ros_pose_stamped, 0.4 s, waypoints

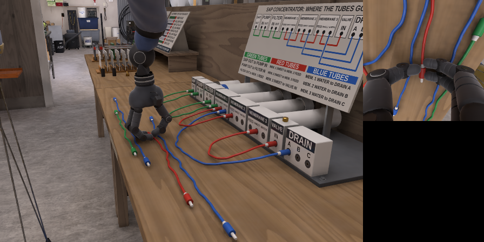R 519 -414 5, 7 0 -100, -100 6 -7, 5, tips 0 -17 158, 15 8 161, -15 12 160. Base. Camera 63 -1278 391, 53 79 -32, 83 -56 0
pose: {position: {x: 0.5193, y: -0.4139, z: 0.0051}, orientation: {x: -0.684, y: 0.729, z: -0.024, w: 0.025}}
gripper: {position: 0.0048}
thumb: {thumb_x: 0.0000, thumb_y: -0.0170, thumb_z: 0.1584}
index: {index_x: 0.0152, index_y: 0.0080, index_z: 0.1609}
middle: {middle_x: -0.0152, middle_y: 0.0125, middle_z: 0.1597}
base: {forward: 0.0000, left: 0.0000, turn_left: 0.000}

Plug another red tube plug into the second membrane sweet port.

pose: {position: {x: 0.5189, y: -0.4139, z: 0.0263}, orientation: {x: -0.684, y: 0.729, z: -0.024, w: 0.025}}
gripper: {position: 0.0000}
thumb: {thumb_x: 0.0000, thumb_y: -0.0053, thumb_z: 0.1520}
index: {index_x: 0.0152, index_y: -0.0014, index_z: 0.1547}
middle: {middle_x: -0.0152, middle_y: 0.0034, middle_z: 0.1553}
base: {forward: 0.0003, left: -0.0001, turn_left: 0.000}
